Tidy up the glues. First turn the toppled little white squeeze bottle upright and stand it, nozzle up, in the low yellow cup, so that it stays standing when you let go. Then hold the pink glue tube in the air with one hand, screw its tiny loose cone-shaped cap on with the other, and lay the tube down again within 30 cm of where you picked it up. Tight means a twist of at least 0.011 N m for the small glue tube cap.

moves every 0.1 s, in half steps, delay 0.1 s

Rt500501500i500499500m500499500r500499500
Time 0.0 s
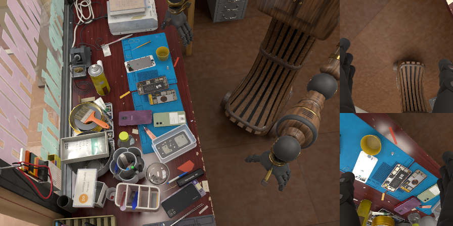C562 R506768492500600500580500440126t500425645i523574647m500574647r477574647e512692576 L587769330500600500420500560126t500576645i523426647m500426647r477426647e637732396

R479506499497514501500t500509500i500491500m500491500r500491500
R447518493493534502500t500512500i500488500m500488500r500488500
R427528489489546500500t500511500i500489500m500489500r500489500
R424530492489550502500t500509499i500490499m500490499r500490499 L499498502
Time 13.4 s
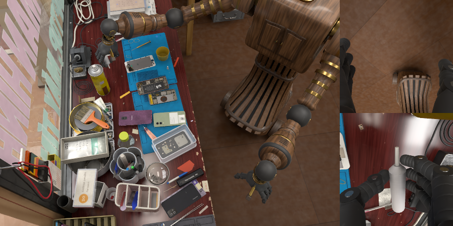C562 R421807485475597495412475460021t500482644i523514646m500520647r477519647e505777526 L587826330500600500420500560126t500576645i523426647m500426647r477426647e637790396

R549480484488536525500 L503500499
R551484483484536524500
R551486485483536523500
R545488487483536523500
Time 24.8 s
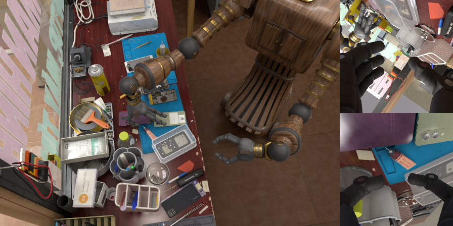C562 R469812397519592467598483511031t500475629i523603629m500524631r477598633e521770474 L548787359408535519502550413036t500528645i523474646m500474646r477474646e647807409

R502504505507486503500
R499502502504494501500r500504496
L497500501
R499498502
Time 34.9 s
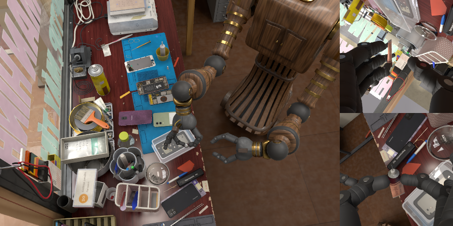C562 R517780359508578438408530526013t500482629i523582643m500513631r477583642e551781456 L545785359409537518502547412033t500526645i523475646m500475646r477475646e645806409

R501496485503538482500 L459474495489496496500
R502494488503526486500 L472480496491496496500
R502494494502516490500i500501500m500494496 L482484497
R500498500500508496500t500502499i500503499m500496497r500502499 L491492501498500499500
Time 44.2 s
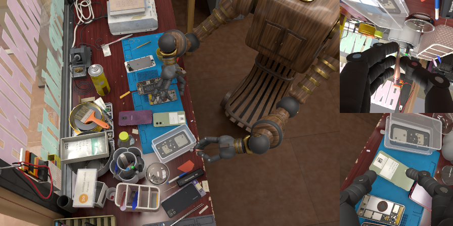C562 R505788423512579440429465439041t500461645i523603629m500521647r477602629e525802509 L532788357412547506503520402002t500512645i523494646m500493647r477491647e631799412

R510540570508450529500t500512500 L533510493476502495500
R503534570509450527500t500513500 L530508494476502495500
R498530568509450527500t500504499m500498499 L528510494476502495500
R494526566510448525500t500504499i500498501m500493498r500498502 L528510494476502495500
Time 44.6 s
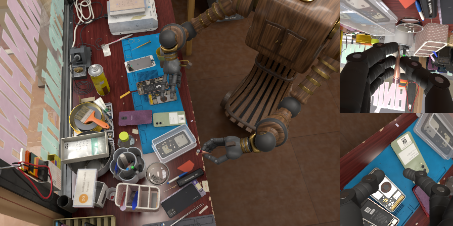C562 R506797439515586451467458416025t500474645i523603629m500518647r477602629e522802527 L539790355413550499502501400002t500512645i523494646m500493647r477491647e635803414

R490520565510448525500t500504500i500500499m500501500r500501500 L530510494476504495500
R487516563510448525500t500503499i500500499m500498499r500500501 L530510494476504495500
R484514565512448526500t500506499i500497503m500495498r500496503 L532508495476502495500
R481514561512448524500t500503500i500501499m500502500r500499500 L530510494476502495500t500493497i500503498m500505497r500505497
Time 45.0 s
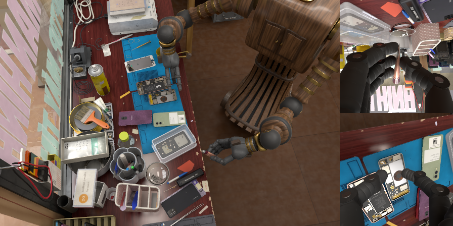C562 R504801454514592463511462408020t500478645i523602629m500515646r477603629e519795542 L545793354415552491499482402002t500512645i523494646m500493647r477491647e638807417

R480516559513448522500t500501500i500501500m500499500 L531512492476502495500
R482516559513448522500t500504499i500496503m500496499r500502499 L531510492474502495500
R483518562516448521500t500501500i500501499m500503501r500507494 L531508492474502495500
R485518563516448519500t500501501i500501499r500504496 L530508494476502495500
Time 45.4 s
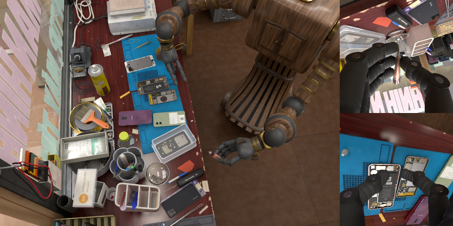C562 R500805468509597478552476418014t500481644i523600631m500512645r477598633e516787554 L552795352417553483496464407002t500512645i523494646m500493646r477491646e642811419

R486520561517448517500r500503497 L529510496476504495500
R489520558518452513500m500503501r500501499 L527510497478504496500
R491516552517458511500 L522506498480502497500
R493512540514466509500 L518506498484500496500
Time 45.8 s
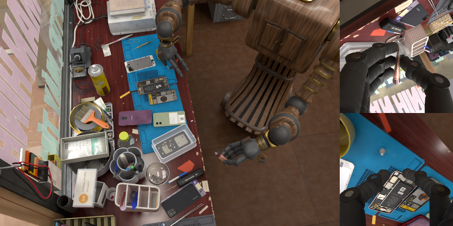C562 R497810481504600493581493442018t500481645i523602629m500517646r477602629e515778563 L558797351418552475493448415002t500512644i523494646m500493646r477491646e647815422

R496508526511476506500 L513502499490500498500
R499504515506486502500 L509502499494500498500
L503500499498500499500
hold
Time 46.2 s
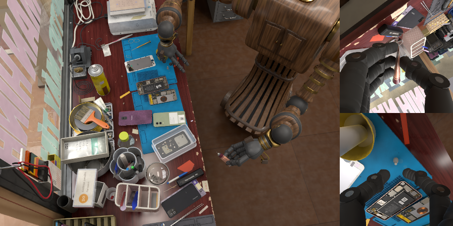C562 R496812486500600500590500455018t500481645i523603629m500517647r477603629e514773568 L561798350419552472492442419002t500512644i523494646m500493646r477491646e649816424

L502498501
R499500502 L498500499
hold
hold
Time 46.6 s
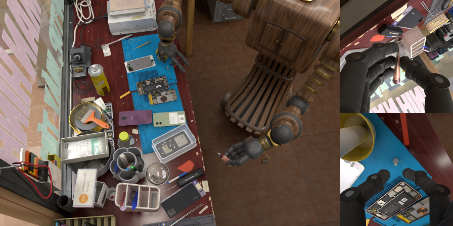C562 R496812486500600500589500455018t500481645i523603629m500517647r477603629e514772568 L561798350419551472492443419002t500512644i523494646m500493646r477491646e650816424

hold
hold
R498500499
hold
hold
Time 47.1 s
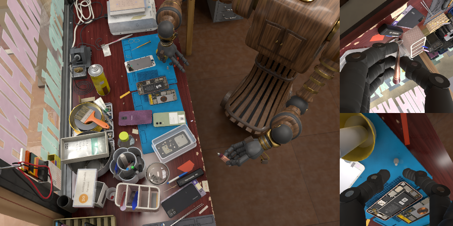C562 R496812486500600500589500455018t500481645i523603629m500517647r477603629e514772568 L561798350419551472492443419002t500512644i523494646m500493646r477491646e650816424

hold
R503516499
R503532499
R501532498502500501500
R500524500
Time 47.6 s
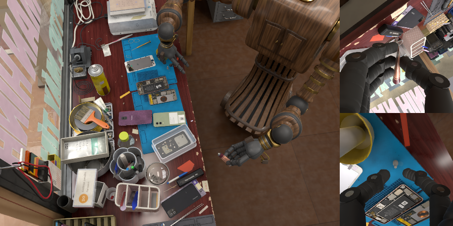C562 R496815486501600500589499455018t500481645i523603629m500517647r477603629e516776568 L561798350419551472492443419002t500512644i523494646m500493646r477491646e650816424

R502522501
R502520501
R501514503
R499508502
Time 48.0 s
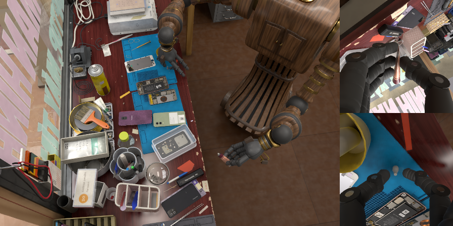C562 R496821486500600501589500455018t500481645i523603629m500517647r477603629e518781567 L561798350419551472492443419002t500512644i523494646m500493646r477491646e650816424

R499504497 L501500498
hold
R501498498 L500498500
hold
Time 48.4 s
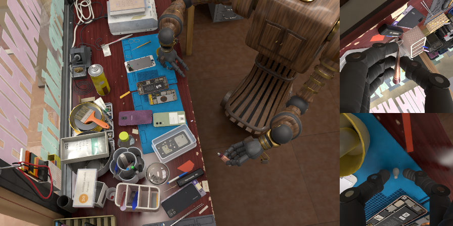C562 R496822486500600501589500455018t500481645i523603629m500517647r477603629e519782566 L561798350419551472492443419002t500512644i523494646m500493646r477491646e650816424

hold
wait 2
Rt500502499m500498499
Rt500506498i500497503m500493498r500497503
R501500503497500501500t500506500i500501500m500495500r500500499
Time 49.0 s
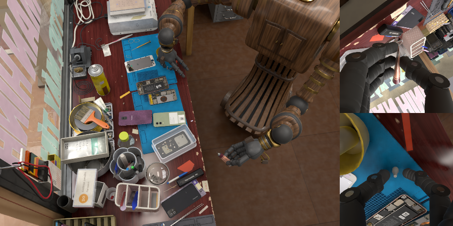C562 R496822486500600501589500455018t500481645i523603629m500517647r477603629e519783566 L561798350419551472492443419002t500512644i523494646m500493646r477491646e650816424

Rt500504500
R501500503500500500500t500503501i500501499m500498501r500501499
R500500500t500504500m500496500 Lt500492497i500503499r500504499
Rt500504500m500496500
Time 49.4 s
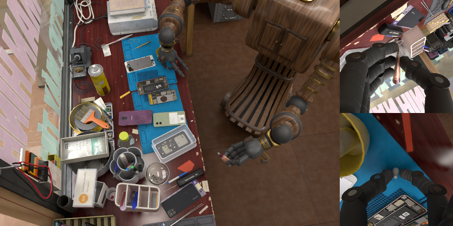C562 R496822486500600500589500455008t500486645i523602630m500512646r477600632e518781567 L561798350419551472492442419002t500512644i523494646m500493646r477491646e650816424

Rt500505500m500496500
Rt500501499i500501499m500498499
Rt500504498i500499500m500493497r500499500
Rt500507496i500496503m500488494r500496503 L502498501
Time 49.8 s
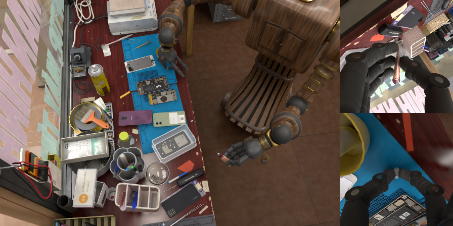C562 R496822486500600500589500455004t500489645i523601630m500510647r477601631e518781567 L561798350419551472492443419002t500512644i523493646m500492646r477491647e650816424

Ri500493505m500488494r500493505
Rt500508497i500494505m500488495r500494505
Ri500496503r500496503
Ri500498501r500498501
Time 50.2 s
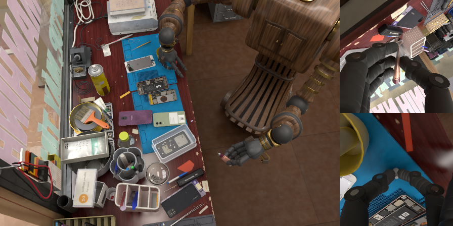C562 R496822486500600500589500455001t500490644i523593637m500509646r477593637e518781567 L561798350419551472492443419002t500512644i523493646m500492646r477491647e650816424

hold
R500496500
R503478493498498499500i500502499r500496502
R507460481494494500500r500494503
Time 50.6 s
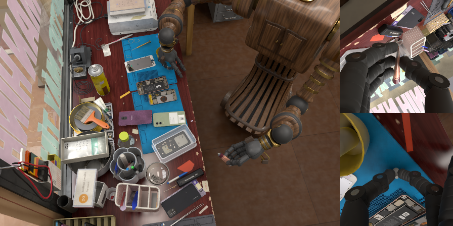C562 R496822486500600500589500455001t500490644i523585642m500509646r477589640e518781567 L561798350419551472492443419002t500512644i523493646m500492646r477491647e650816424

R512456462485488499500
R519462443479482499500r500494503
R525466422472478500500r500494503
R529466406468474499500
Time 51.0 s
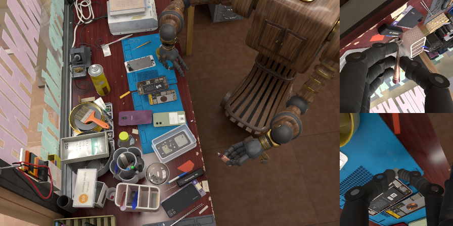C562 R499813478501600490593496463001t500490644i523588641m500509646r477583643e517783562 L561798350419551472492442419002t500512644i523493646m500492646r477491647e650816424

R529464400467470498500
R528462399465470497500
R526458399465470497500
R525456400465470497500
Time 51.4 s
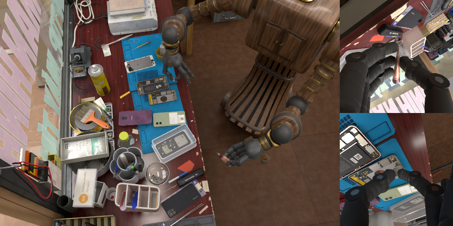C562 R505805455507594467598488486001t500490644i523589640m500509646r477579645e520796545 L561798350419552472492443419002t500512644i523493646m500492646r477491647e650816424

R522460397467470496500 L500498500
R521464393470468495500 L501500498
R522466391472468496500 L501500498
R521470393474468495500
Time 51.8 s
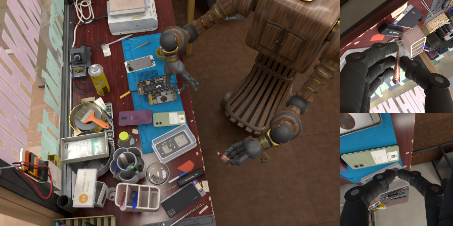C562 R509797435518584449598485510001t500490644i523589640m500509646r477579645e525804522 L561798351419551472492442419002t500512644i523493646m500492646r477491647e649816424

R523474393474468495500
R525480394476468495500
R530484394481468495500 L500500500
R534484393482468495500 L500500500
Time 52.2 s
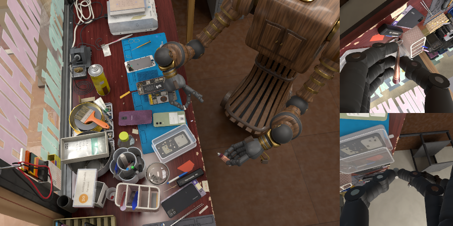C562 R515790408538571441590486541001t500490644i523589640m500509646r477579645e532803496 L561798350419551472492442419002t500512644i523493646m500492646r477491647e650816424

R540486395482468497500
R543486397484468498500
R548484401485468499500
R555482405487468499500
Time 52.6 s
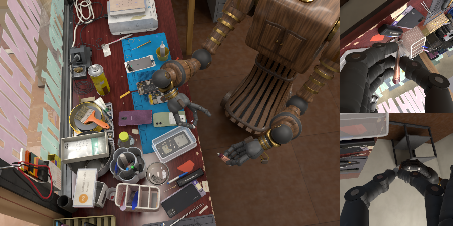C562 R524787384556562444576490564001t500490644i523589640m500509646r477579645e538794475 L561798350419551472492443419002t500512644i523493646m500492646r477491647e650816424

R555484418489472500500
R553490434491476501500
R543496454493484502500 L501496503
R530500471495492502500
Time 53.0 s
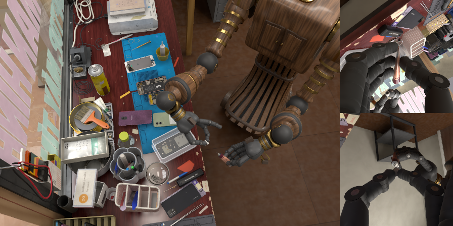C562 R537784365568557454559495581001t500490644i523589640m500509646r477579645e543779459 L561798350419551472492443419002t500512644i523493646m500492646r477491647e650816424

R515504484
R505504493 Lm500505498r500506498
R503502499
L501498503
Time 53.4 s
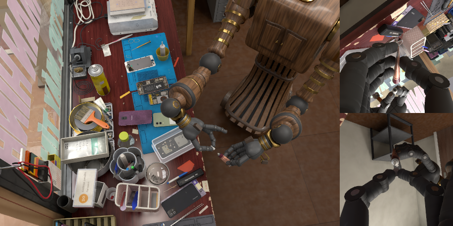C562 R541785361569557455556498583001t500490644i523589640m500509646r477579645e545776456 L561798350419551472492443419002t500512644i523493646m500492646r477491647e650816424

hold
hold
R501500498503496499500
R502502494503494497500
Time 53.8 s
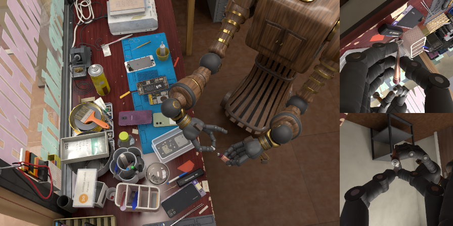C562 R541785360569557455556498583001t500490644i523589640m500509646r477579645e545776456 L561798350419551472492443419002t500512644i523493646m500492646r477491647e649816424

R503500493503494497500 L503498499
R504500495504494500500
R504502495504494500500 L502498501
R507504494 L502500501
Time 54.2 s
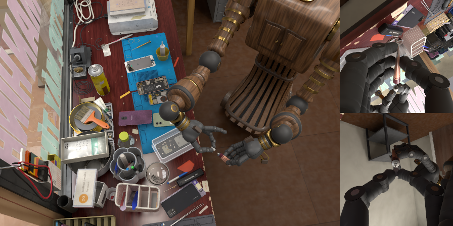C562 R542785360572557460552494585001t500490644i523589640m500509646r477579645e544770454 L561798350419551472492442419002t500512644i523493646m500492646r477491647e650816424

R507504494
R506502496
R505502498
R503502499
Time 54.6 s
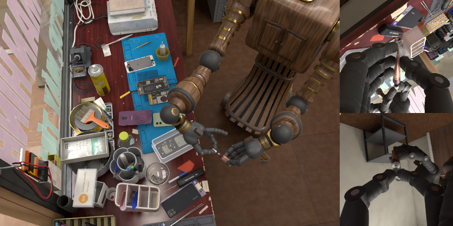C562 R543786358573557462550493586001t500490644i523589640m500509646r477579645e544768453 L561798350419551472492443419002t500512644i523493646m500492646r477491647e650816424

R501500498500498500500
R499500502 L497500501
R499498502
L500498500
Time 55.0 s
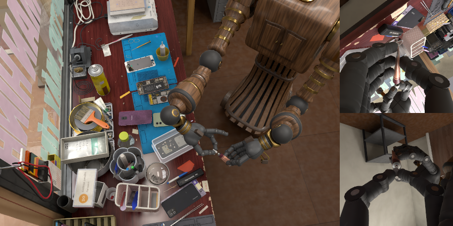C562 R543787358573557463550493587001t500490644i523589640m500509646r477579645e544767452 L561798350419551472492443419002t500512644i523493646m500492646r477491647e650816424

hold
R502500501
R503500503
R507500505
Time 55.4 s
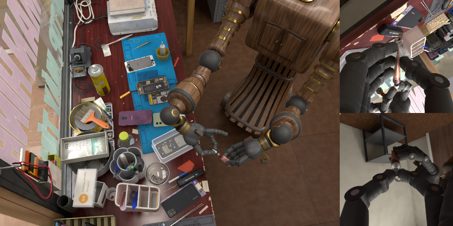C562 R543787358573557463550493586001t500490644i523589640m500509646r477579645e544767452 L560798350419552472492443419002t500512644i523493646m500492646r477491647e649816424

R504498501
R501502498 L498500499
R499504497 L500500500
R503504499
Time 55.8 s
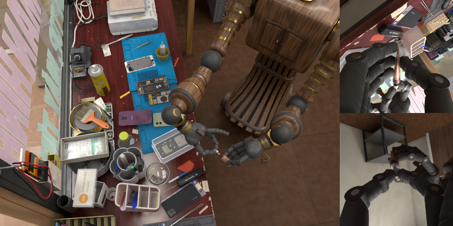C562 R544787358573557462550493586001t500490644i523589640m500509646r477579645e545768453 L561798350419551472492443419002t500512644i523493646m500492646r477491647e650816424

R505500498 L499498502
R504500500
hold
L502498501
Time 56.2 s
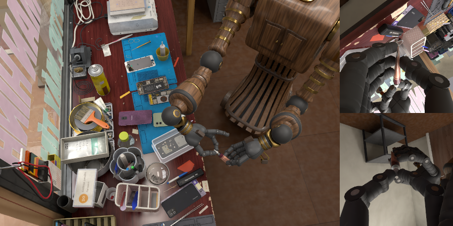C562 R544788358573557462550493586001t500490644i523589640m500509646r477579645e545768452 L561798350419551472492443419002t500512644i523493646m500492646r477491647e649816424

R504500500
L502498501
R503498499
hold
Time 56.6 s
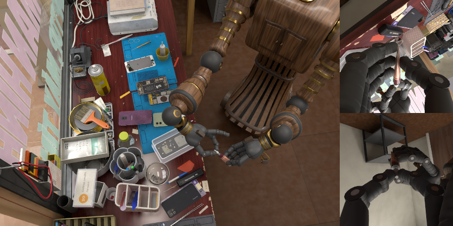C562 R545788357573557462550493586001t500490644i523589640m500509646r477579645e545768452 L561798350419551472492443419002t500512644i523493646m500492646r477491647e650816424

R502498501
R503500499 L500498500
R506502496 L501500498
R506502496
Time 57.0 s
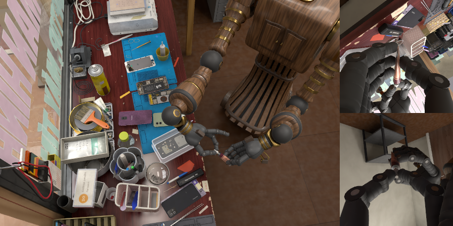C562 R545788358573557462550493586001t500490644i523589640m500509646r477579645e545768453 L561798350419551472492443419002t500512644i523493646m500492646r477492647e650816424

R507502498
R507502498
hold
hold
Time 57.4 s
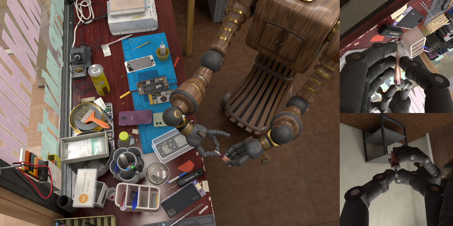C562 R545788357573557462550493586001t500490644i523589640m500509646r477579645e546768452 L561798350419552472492443419002t500512644i523493646m500492646r477492647e650816424

R502502501
hold
hold
R497498503t500505498m500491496r500499500
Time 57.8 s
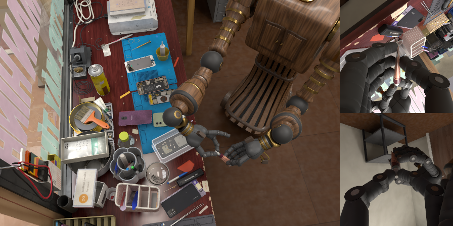C562 R546789357573557462550493586001t500490644i523589640m500509646r477579645e546768452 L561798350419551472492443419002t500512644i523493646m500492646r477491647e650816424

R498494506m500493497
R496492505t500504498i500501499r500501499
R490494505i500502498m500494498r500503498
R490496503t500503499i500503498r500505498
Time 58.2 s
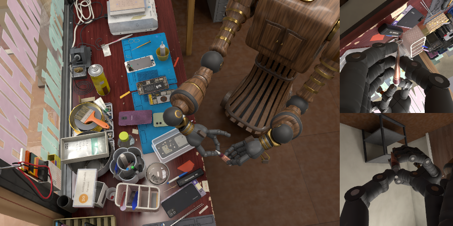C562 R546788357573557463550493587002t500489645i523589640m500509646r477578645e546768452 L561798350419551472492442419002t500512644i523493646m500492646r477491647e650816424

R495496502i500505497m500495498r500505498 Lm500504499
R497494503i500506496r500505498
Rt500504499r500504498
Ri500503497
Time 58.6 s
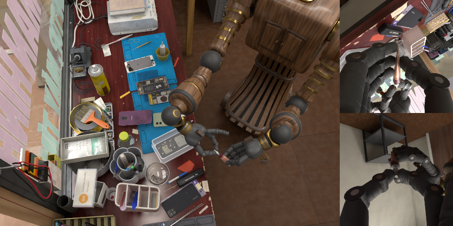C562 R544787358573557462550493586002t500489645i523590639m500509646r477583642e545768452 L561798350419551472492442419002t500512644i523493646m500492647r477491647e649816424

hold
R504500500i500502498r500502499 L504498500
Rr500502499
hold
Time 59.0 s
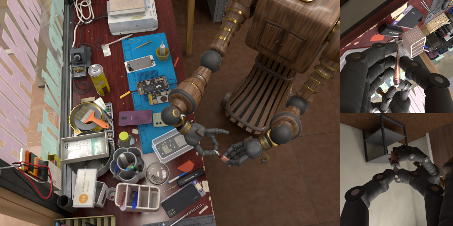C562 R544787358573557462550493586002t500489645i523590639m500509646r477586641e545768452 L560798350419551472492443419002t500512644i523493646m500492647r477491647e650816424

Rr500501499 L499500502
R502500501
R503500499 L500498500
R506502496 L501498498
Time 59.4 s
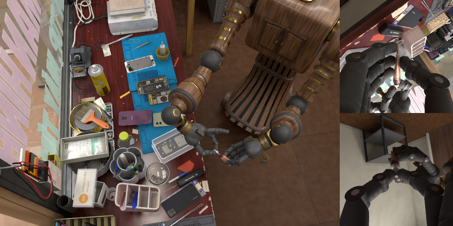C562 R544788358573557462550493586002t500489645i523589640m500509646r477587640e545768453 L561798351419551472492442419002t500512644i523493646m500492647r477491647e650816424

hold
R504500500
hold
L499498502
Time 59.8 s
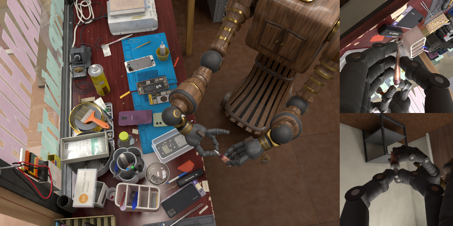C562 R545788357573557462550493586002t500489645i523589640m500509646r477588640e545768452 L561798350419552472492443419002t500512644i523493646m500492647r477491647e650816424

hold
hold
R499500502t500507497m500491496
R497498503t500508496i500503498m500488495r500496502
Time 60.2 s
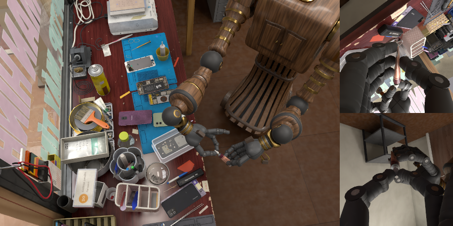C562 R545788357573557462550493586002t500489645i523589640m500509646r477588640e545768452 L561798350419552472492443419002t500512644i523493646m500492647r477491647e650816424

R497496503t500509496i500501499r500494503
Rr500494503
R497494501t500508497i500499500r500495503
R494496500
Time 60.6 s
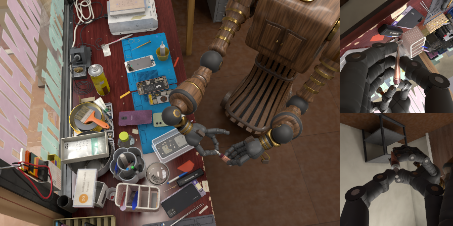C562 R545787358573557463549493587001t500490644i523588641m500509646r477583642e545768452 L561798350419551472492442419002t500512644i523493646m500492647r477491647e650816424

Rm500487495r500496502
R497498501
hold
hold
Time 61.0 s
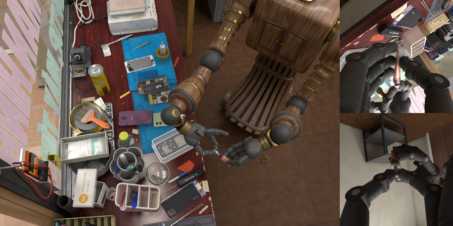C562 R544787358573557462550493586001t500490645i523584643m500509646r477579644e545767452 L560798350419551472492443419002t500512644i523493646m500492647r477491647e649816424

R502502501
R504502500
R507502498
R505500498 L502498501
